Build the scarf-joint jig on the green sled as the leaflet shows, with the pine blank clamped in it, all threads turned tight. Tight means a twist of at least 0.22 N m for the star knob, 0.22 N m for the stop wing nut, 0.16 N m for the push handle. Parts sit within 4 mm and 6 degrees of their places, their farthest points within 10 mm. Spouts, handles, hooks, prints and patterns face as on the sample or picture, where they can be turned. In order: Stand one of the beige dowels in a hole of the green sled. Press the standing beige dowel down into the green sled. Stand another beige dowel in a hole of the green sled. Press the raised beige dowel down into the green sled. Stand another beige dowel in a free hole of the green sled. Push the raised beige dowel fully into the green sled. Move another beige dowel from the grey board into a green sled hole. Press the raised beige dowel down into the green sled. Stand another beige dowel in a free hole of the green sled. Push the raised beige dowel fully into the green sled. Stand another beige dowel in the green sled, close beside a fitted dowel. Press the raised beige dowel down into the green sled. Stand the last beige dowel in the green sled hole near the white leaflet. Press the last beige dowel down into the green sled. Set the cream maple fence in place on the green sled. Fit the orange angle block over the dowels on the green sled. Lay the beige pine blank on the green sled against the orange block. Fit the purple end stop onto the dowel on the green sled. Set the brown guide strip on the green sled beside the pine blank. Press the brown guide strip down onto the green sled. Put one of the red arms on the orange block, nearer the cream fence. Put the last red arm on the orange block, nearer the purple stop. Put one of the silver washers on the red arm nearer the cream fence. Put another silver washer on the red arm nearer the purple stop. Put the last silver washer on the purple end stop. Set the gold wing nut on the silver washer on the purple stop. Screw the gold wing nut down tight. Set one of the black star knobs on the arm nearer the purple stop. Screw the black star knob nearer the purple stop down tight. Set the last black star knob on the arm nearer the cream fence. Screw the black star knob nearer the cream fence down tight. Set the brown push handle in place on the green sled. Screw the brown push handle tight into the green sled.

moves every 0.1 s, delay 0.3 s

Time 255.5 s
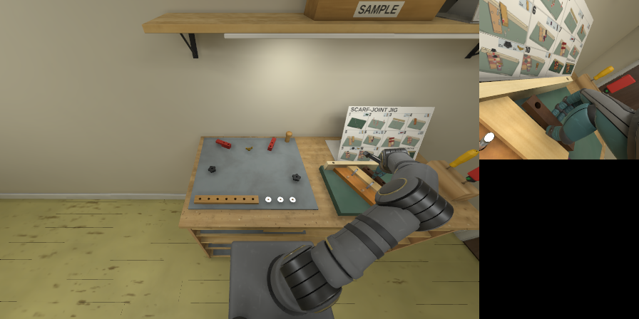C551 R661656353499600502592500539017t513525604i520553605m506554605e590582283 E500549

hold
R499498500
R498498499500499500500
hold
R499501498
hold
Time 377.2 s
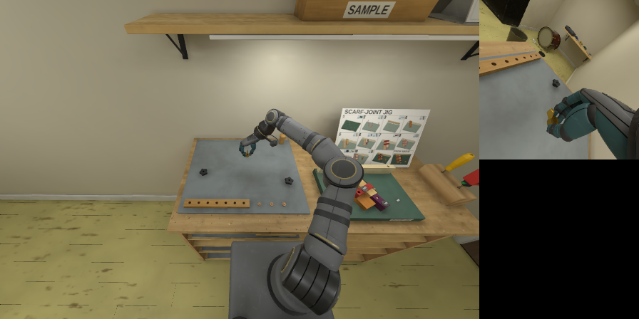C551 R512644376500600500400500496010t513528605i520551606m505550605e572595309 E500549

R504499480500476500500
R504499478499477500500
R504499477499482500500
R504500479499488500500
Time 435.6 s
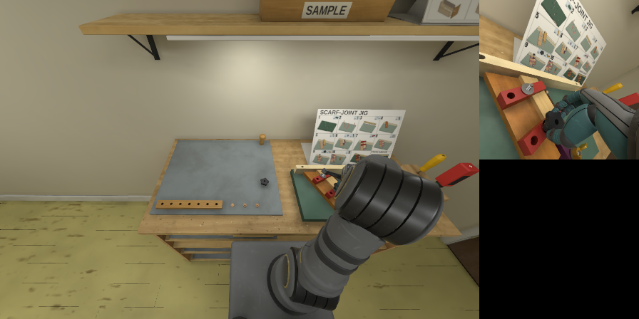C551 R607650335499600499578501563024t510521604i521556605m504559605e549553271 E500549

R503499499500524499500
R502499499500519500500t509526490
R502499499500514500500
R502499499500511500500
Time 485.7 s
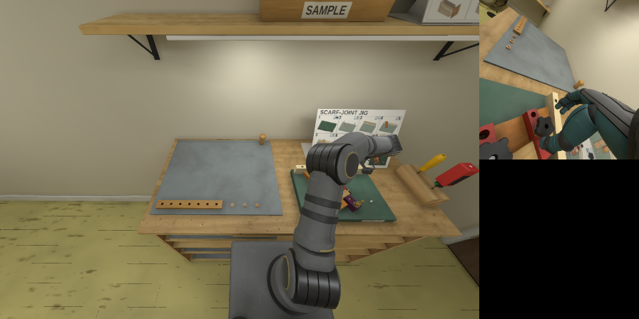C551 R599640352500600499421501561053t513507604i520572605m505572605e555574304 E500549

hold
hold
R501499500
hold
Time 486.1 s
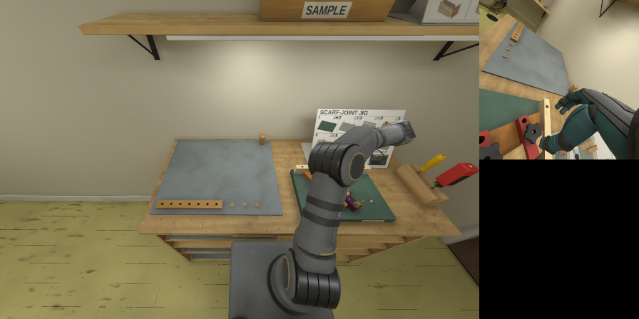C551 R599629352500600498421501561053t513507604i520572605m505572605e554571301 E500549

hold
hold
R500500504502500499500
R500501514505500497500
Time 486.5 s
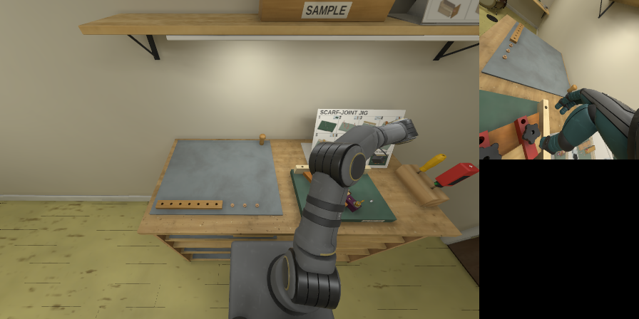C551 R599628352500600498421501561053t513507604i520572605m505572605e555571301 E500549

R500503528509501495500
R499503545514501493500
R498502561520503491500
R495499577525505490500e498507507
R492494590530509490500e498507507
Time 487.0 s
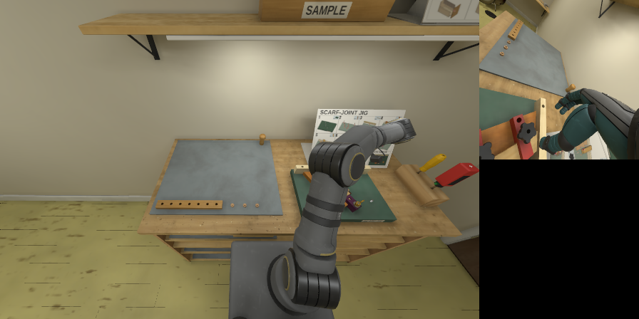C551 R599628356502600503421500561053t513507604i520572605m505572605e554571301 E500549

R489486599534512492500e498509508
R486478603536517494500e497511510
R484470603537522497500e496512511
R483465597536527502500e495513511
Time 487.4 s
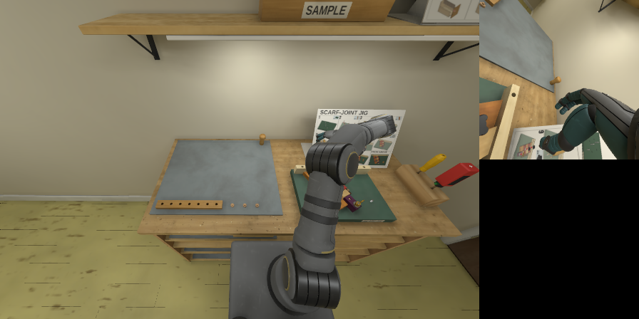C551 R598628378512596525423493564053t513507604i520572605m505572605e554574304 E500549

R484464586534532507500e494514511
R487467572529537514500e494514511
R489475557523540520500e493515511
R489487542516541525500e493516512
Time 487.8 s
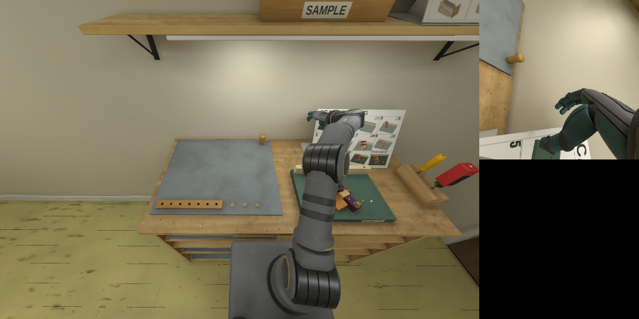C551 R594620411525579555436471571053t513507604i520572605m505571605e553578307 E500549

R486500528508540530500
R478513517500538535500
R468526512493533538500m499509502e490523514
R453537508487527540500i501512501m499513502e489526514
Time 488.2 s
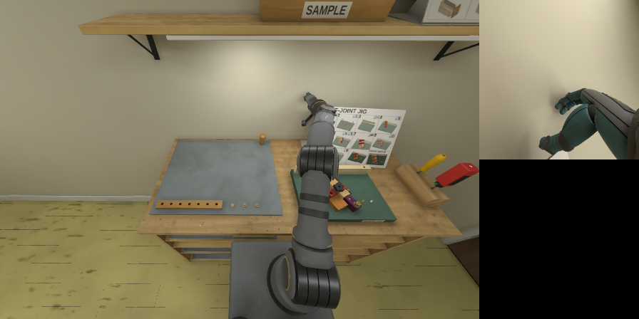C551 R591611432537568563475442577051t513507604i520571605m506569605e551582311 E500549

R436543504482519541500i502514501m501514502e487528514
R420540500480511540500i503516501m501514501e486528514
R412534496479503537500i503517500m503513501e486528512
R410526492480497533500i504517499
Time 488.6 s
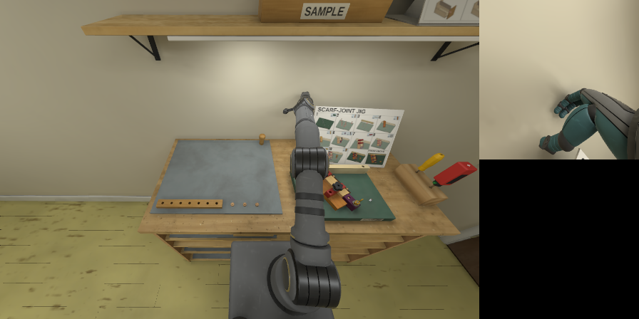C550 R584614435531581550529442576044t513507604i518562604m503564604e548587316 E500549

R417519489482493528500i504516499m505508500
R429513487485492523500m504505500
R447508487489493517500i505509499m503501500
R466504490492494511500i505504499m500496500e494508501
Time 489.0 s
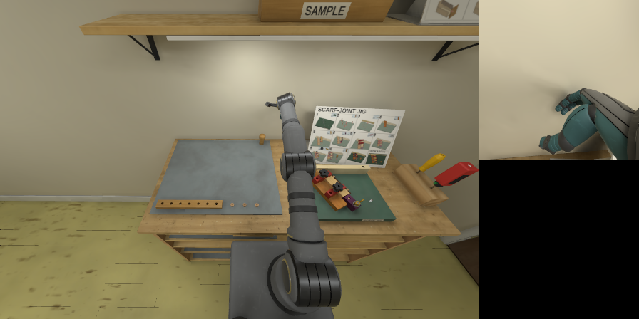C550 R559625432499595531555475580053t513507604i517570605m503575606e543595318 E500549

R482501493i502496500m499493500e497505501
Ri498491501m498493500
Ri497491501
hold
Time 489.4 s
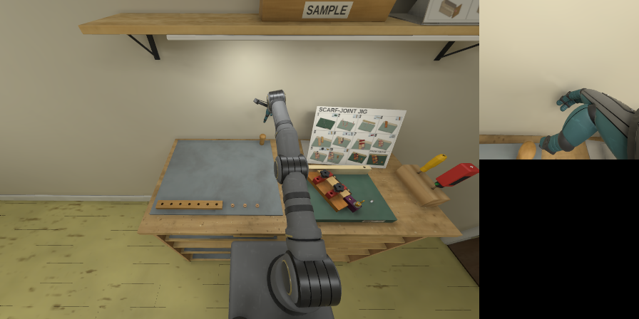C551 R539628428477596517552498585061t513507604i522582604m507578606e541599319 E500549

Ri499497500
hold
Ri500499500
R501500500
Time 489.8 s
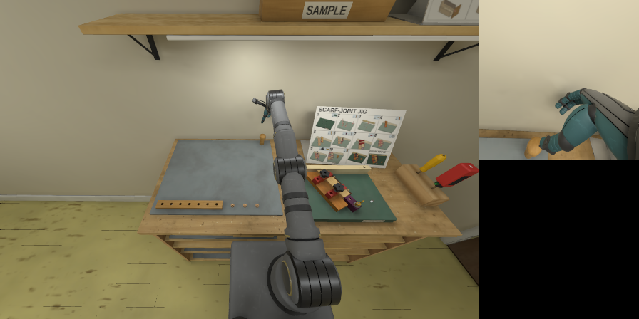C551 R537628427474596515551500586053t513507604i520573605m505572606e540601319 E500549

R501506501e499493497
R501514501e498488495
R501529501
R500541501501501500500
R500547500
R501545500
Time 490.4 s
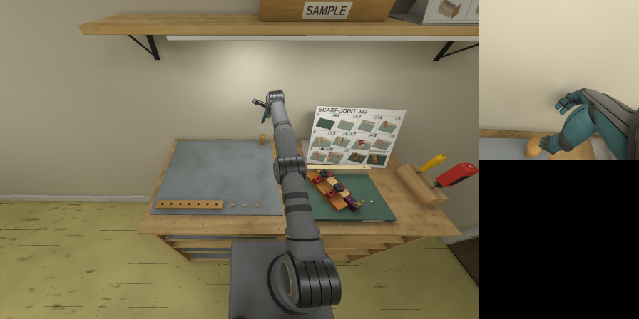C551 R537630427474596515551500586052t513507604i520572605m505572606e540599319 E500549

R501536500500500500500
R501525500
R501514500
hold
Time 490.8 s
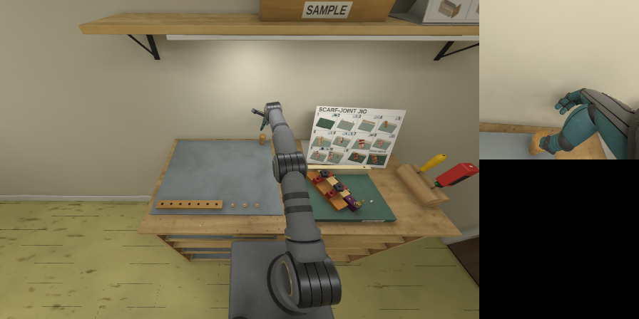C551 R537643427475595516551500586052t513507604i520572605m505572606e539596318 E500549

R501502500
hold
hold
hold
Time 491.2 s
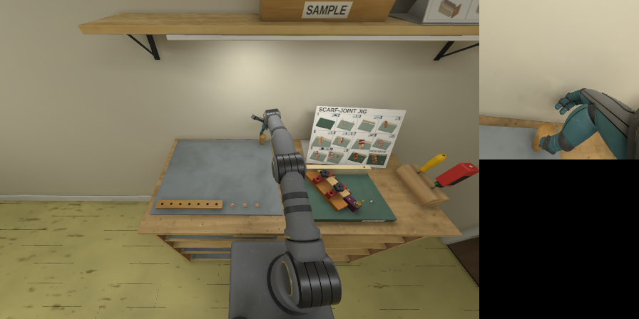C551 R537649427475596515551500586052t513507604i520572605m505572606e538597318 E500549

hold
hold
R500499499
R501499499
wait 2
R501503496t500503500i500497500m500497499
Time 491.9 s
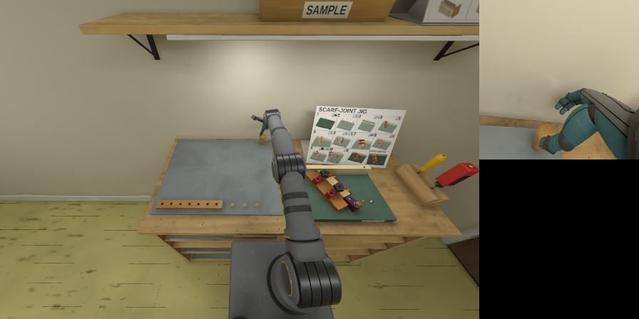C551 R537650427475596515551500586052t513507604i520572605m505572606e538597318 E500549

R500507494t500502500i500499500m500499499
R500514494t500507500i500497500m500497499
R500519496t500501500i500499500m501500500
R500521498t500505500i500497500m500498500
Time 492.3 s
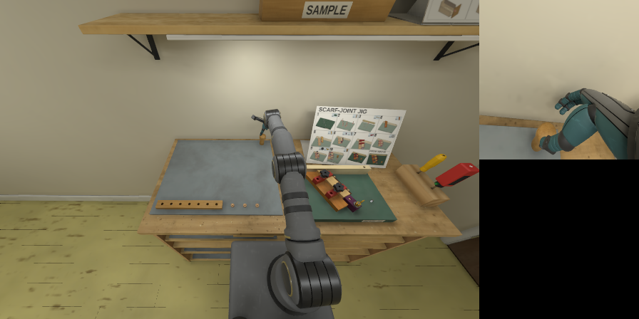C551 R538650427475595515551500586051t513507604i520571605m505571606e538597318 E500549

R501519499t500501500
R501514500t500503500
R501509500t500499500m500499500
hold
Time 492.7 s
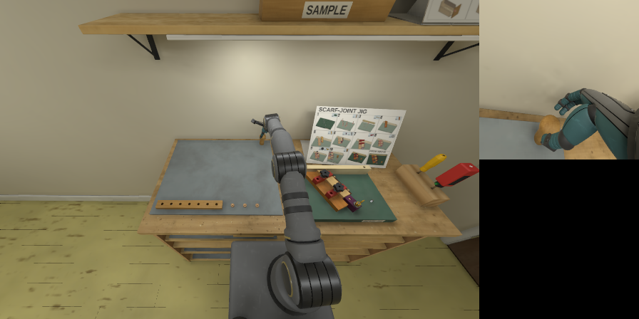C551 R537655426475596515551500586045t513511604i520569605m506569605e538596317 E500549

hold
hold
Rt500503500i500497500m500498500
Rt500505500i500495500m500495500
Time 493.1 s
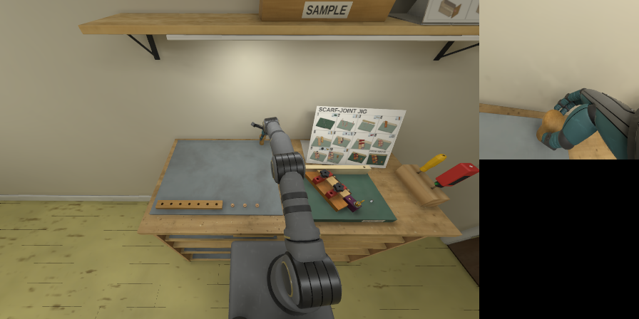C551 R537659426475596515551500586043t513512604i520567605m505568605e538597318 E500549

Ri500495500
Rt500504500i500495500m500496500
Rt500504500i500495500m500496500
Rt500499500i500499500m500496500
Rt500500499i500499500m500501500
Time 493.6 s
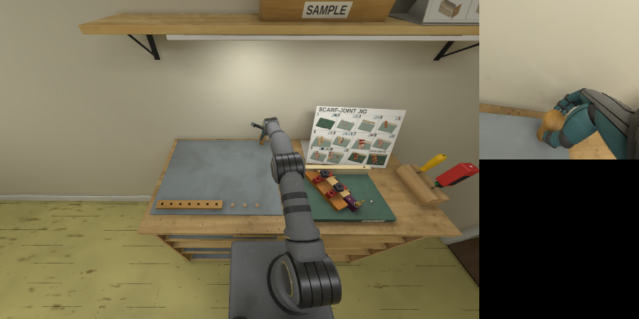C551 R537659426475596515551500586035t513516604i520563605m505563605e538597318 E500549

Rt500505499i499497499m500499500
Rt501511498i499495499m500498499
Rt501514498i499493499m500495499
R500498500
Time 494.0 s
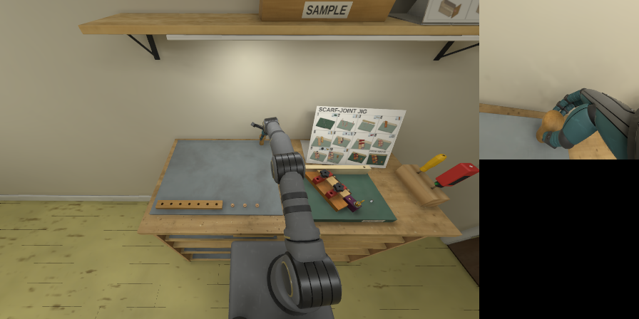C551 R537659426475596515551500586035t513515604i520561606m505562605e538597318 E500549

R501490499m500495499
R501478499i499492498m500494498
R505461495
R512448490
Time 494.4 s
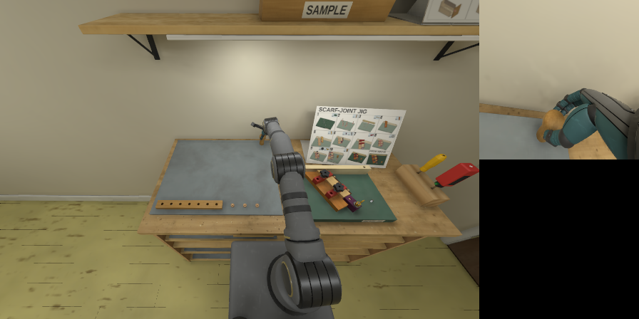C551 R537659426475596515551500586031t513518604i520561606m505562605e538597318 E500549

R524446479499499500500
R536454469
R546470459499498500500
R551484454500497500500
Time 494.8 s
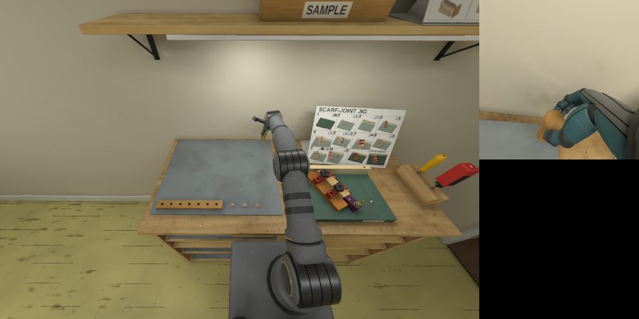C551 R539647424475595516551499586031t513517604i520560605m505561605e538592316 E500549

R554493451500496500500
R555498450500496500500
R555500450499496500500
R555500450499495500500
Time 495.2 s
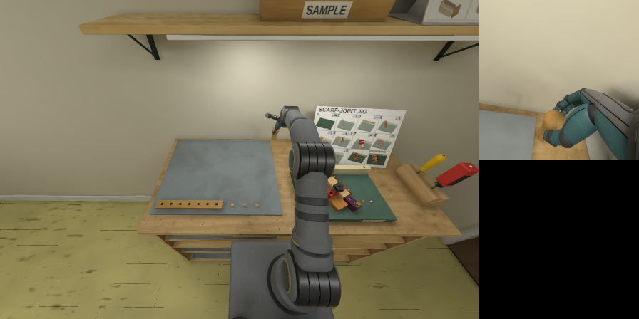C551 R553637412474596515549500587031t513517604i520560605m505561605e544576307 E500549

R555500451499495500500
R556499451500495500500
R556500451500495500500
R556500451500496501500
